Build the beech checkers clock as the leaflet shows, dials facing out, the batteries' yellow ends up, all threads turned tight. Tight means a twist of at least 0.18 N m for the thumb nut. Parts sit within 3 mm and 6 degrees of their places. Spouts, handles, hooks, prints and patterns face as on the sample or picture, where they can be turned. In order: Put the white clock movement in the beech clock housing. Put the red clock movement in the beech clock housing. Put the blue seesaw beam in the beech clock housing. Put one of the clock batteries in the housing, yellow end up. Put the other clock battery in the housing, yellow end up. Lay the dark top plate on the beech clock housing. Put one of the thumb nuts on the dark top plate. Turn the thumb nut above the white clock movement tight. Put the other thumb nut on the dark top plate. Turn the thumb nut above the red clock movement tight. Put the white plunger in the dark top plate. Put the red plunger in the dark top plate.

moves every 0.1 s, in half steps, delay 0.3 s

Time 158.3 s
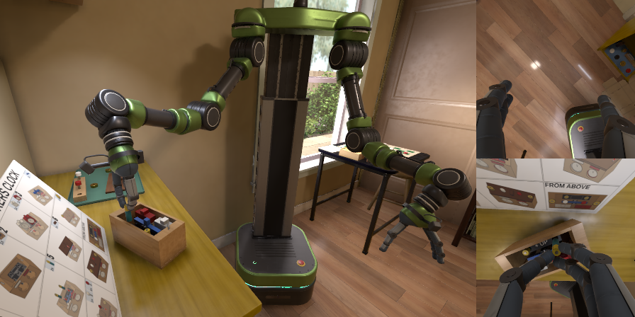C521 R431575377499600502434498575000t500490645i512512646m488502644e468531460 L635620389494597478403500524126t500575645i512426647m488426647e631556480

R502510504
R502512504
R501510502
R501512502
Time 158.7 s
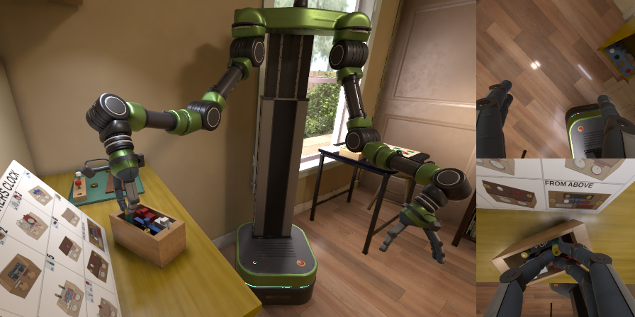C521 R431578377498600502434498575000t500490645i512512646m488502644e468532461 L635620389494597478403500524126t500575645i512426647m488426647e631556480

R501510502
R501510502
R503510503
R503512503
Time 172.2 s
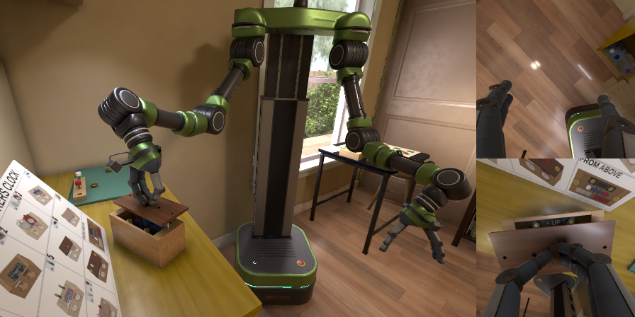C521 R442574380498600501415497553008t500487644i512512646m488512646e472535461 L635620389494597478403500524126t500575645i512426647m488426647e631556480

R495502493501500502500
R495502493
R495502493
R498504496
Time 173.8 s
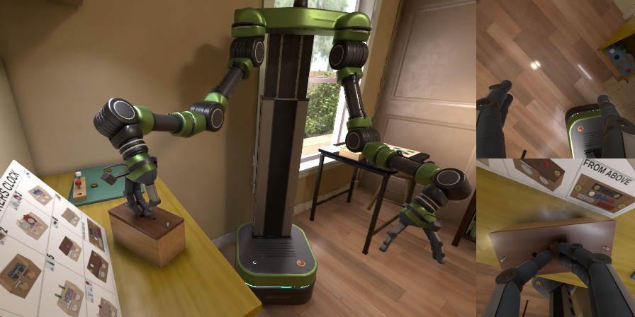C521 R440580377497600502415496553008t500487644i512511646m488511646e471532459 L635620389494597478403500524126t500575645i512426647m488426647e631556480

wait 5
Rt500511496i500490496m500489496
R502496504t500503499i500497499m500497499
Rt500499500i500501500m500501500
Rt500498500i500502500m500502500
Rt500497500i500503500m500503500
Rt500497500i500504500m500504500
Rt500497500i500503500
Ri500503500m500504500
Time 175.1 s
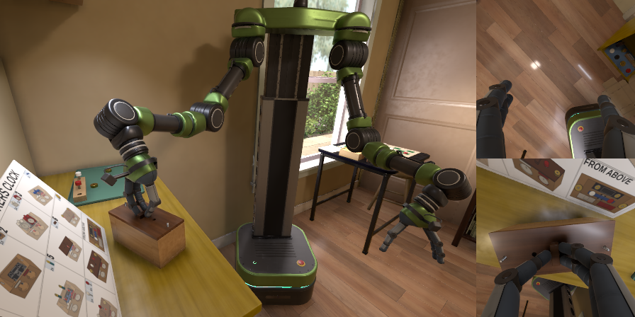C521 R440580377497600502415496553013t500484645i512514646m488514647e471532459 L635620389494597478403500524126t500575645i512426647m488426647e631556480

Ri500502500
Rt500499500i500502500
hold
hold
R501480502496502502500t500498500i500502500m500502500
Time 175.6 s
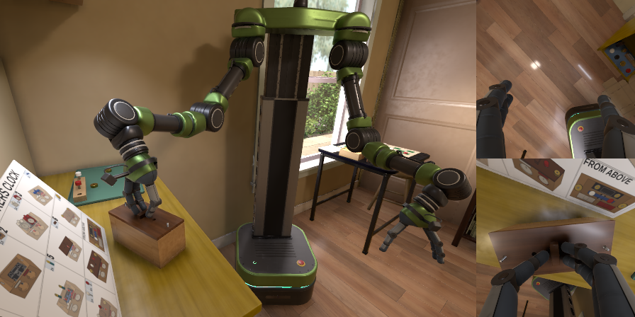C521 R440580377497600502415496553021t500481645i512518646m488519647e471532459 L635620389494597478403500524126t500575645i512426647m488426647e631556480

R498460505493504503500t500492500i500508500m500508500
R481444523482512508500
R462440544473518514500t500494501
R437448572469524515500
R419460591471526514500
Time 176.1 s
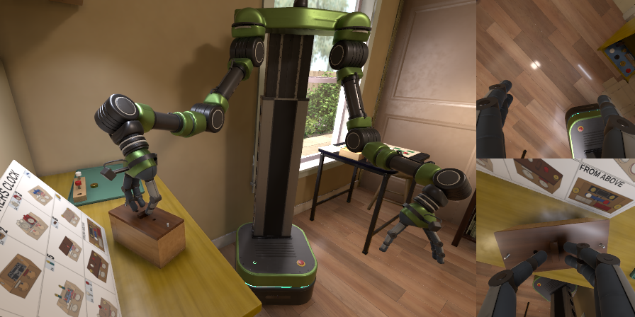C521 R439574378495600498417497555032t500475645i512524646m488524647e472535462 L635620389494597478403500524126t500575645i512426647m488426647e631556480

R404474601479526511500
R398486604485524511500
R396494603490522508500
R396502603494522507500
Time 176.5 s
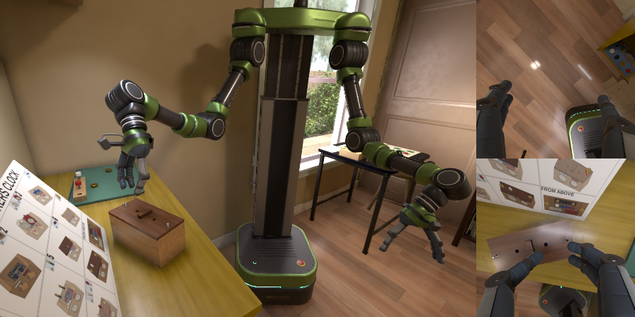C521 R426567391485597482426501567037t500472646i512526646m488527647e471545476 L635620389494597478403500524126t500575645i512426647m488426647e631556480

R396506603496520506500
R398510602500520504500
R398514602502520504500
R398518602503522501500
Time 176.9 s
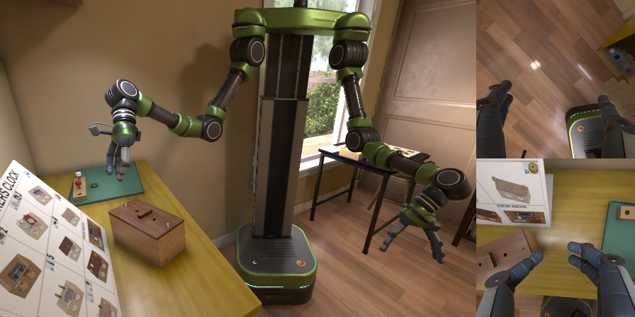C521 R404567411478595480437502578037t500472646i512526646m488527647e467549486 L635620389494597478403500524126t500575645i512426647m488426647e631555480

R397522600504522498500
R397524600505520496500
R399530599508520492500
R400534598509522490500
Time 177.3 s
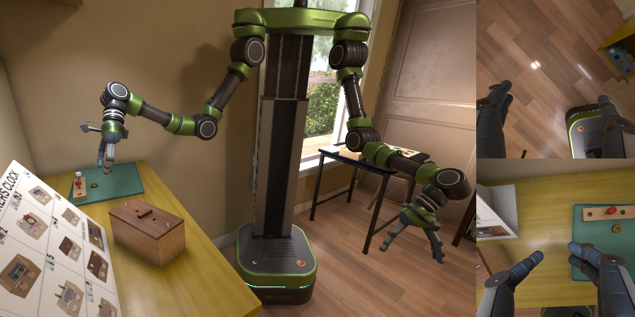C521 R388570427475595483446501584037t500472646i512526646m488527647e461548493 L635620389494597478403500524126t500575645i512426647m488426647e631555480

R403542593509524485500
R407548589510524483500
R421554575512524477500
R440556558512522473500
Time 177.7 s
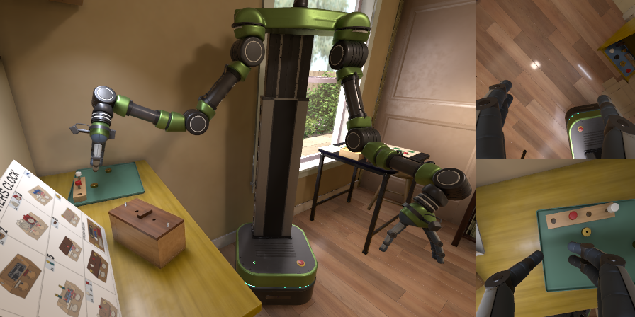C521 R370577444480598491457500590037t500472646i512526646m488527647e451543497 L635620389494597478403500524126t500575645i512426647m488426647e632555480

R463548535511520476500
R482536519507514482500
R497520508504508490500
R502506504
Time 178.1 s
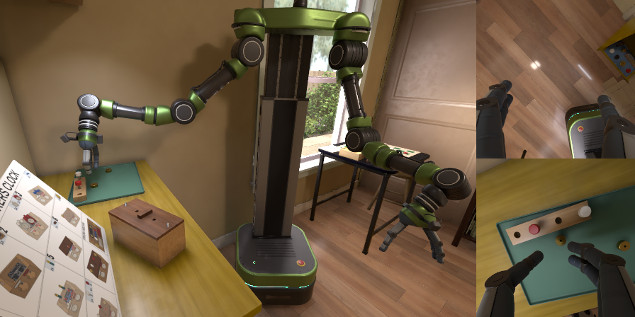C521 R358588455496600500471498596037t500472646i512526646m488527647e438530499 L635620389494597478403500524126t500575645i512426647m488426647e632555480

hold
hold
hold
R503514501
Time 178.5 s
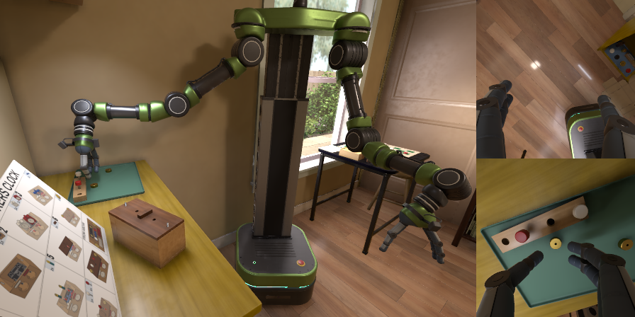C521 R357589455500600502473498596037t500472646i512526646m488527647e435526498 L635620389494597478403500524126t500575645i512426647m488426647e632555480

R503532501
R503548501
R503552501
R503546501
R503534503
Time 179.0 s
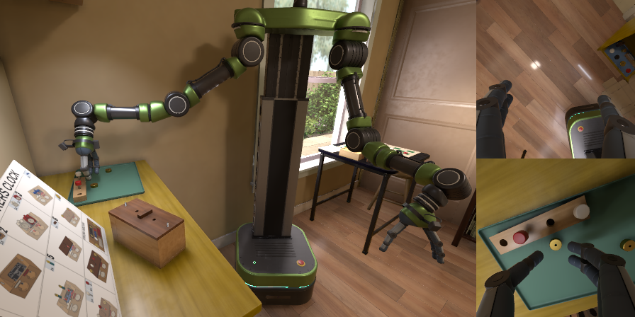C521 R357593455500600502473498596037t500472646i512526646m488527647e434525498 L635620389494597478403500524126t500575645i512426647m488426647e632555480

R503518501
hold
hold
hold
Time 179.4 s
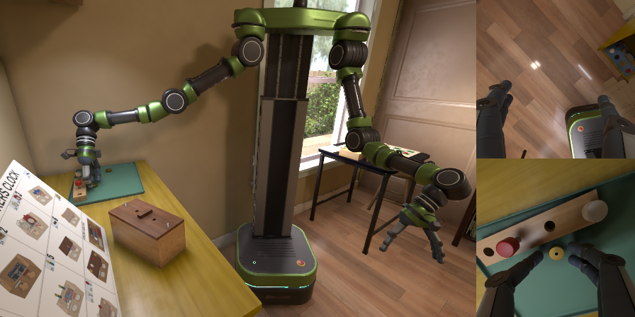C521 R357601455500600502473498596037t500472646i512526646m488527647e432522497 L635620389494597478403500524126t500575645i512426647m488426647e632555480

Rt500505500i500496500m500496500
Rt500506500m500495500
R502498504i500496500m500495500
Rt500506500i500496500m500495500
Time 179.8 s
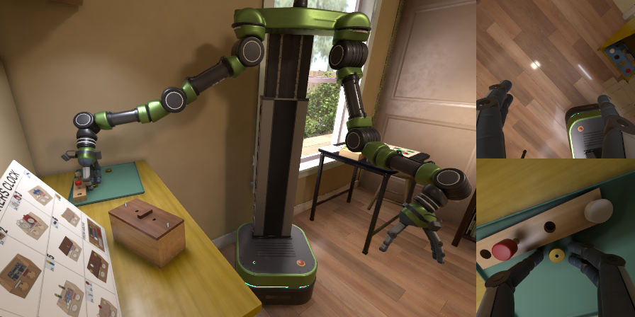C521 R358601455499600502473498596036t500473646i512526646m488526647e432521497 L635620389494597478403500524126t500575645i512426647m488426647e632555480

Rt500506500i500496500m500495500
Rt500506500i500496500m500495500
Rt500506500i500496500m500495500
Rt500500499i500496501m500499500
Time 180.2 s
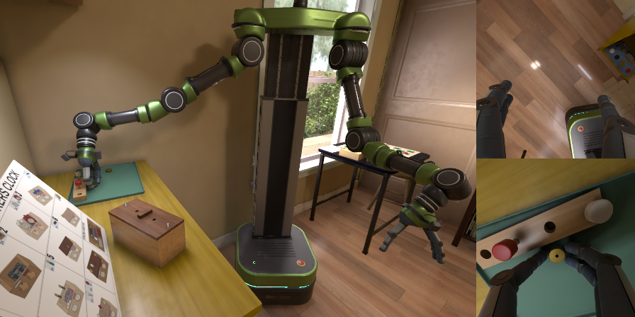C521 R357601455499600502473498596023t500480646i512521646m488520647e432521497 L635620389494597478403500524126t500575645i512426647m488426647e632555480

Ri500496500
Ri500495500m500500499
Rt500503499i500499499m500497499
Rt500507498i500497498m500494498
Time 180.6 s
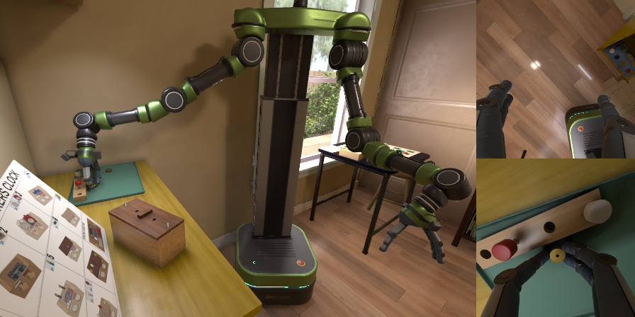C521 R357602455499600502473498596020t500481645i512516647m488519647e432521497 L635620389494597478403500524126t500575645i512426647m488426647e631555480

Rt500510497i500496498m500493498
Ri500495498
Rm500493498
hold
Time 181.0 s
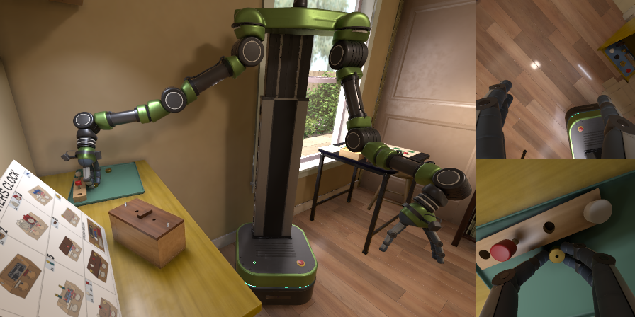C521 R357602455499600502473498596017t500483645i512516646m488518647e432521497 L635620389494597478403500524126t500575645i512426647m488426647e632555480

Ri500494499m500492498
hold
Ri500494498
hold
Rt500509497
Ri500494498m500492497
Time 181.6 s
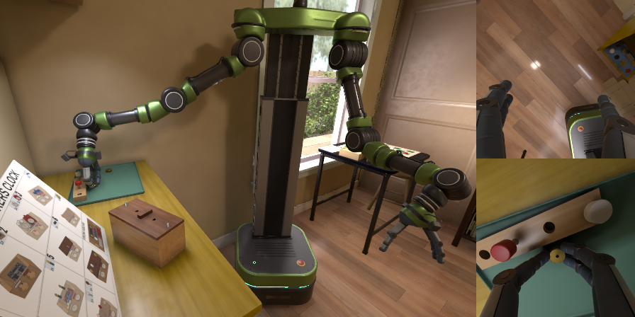C521 R357602455499600502473498596017t500483645i512516647m488518647e432521497 L635620389494597478403500524126t500575645i512426647m488426647e632555480

hold
R505496502i500493498m500491497
hold
Rt500510497
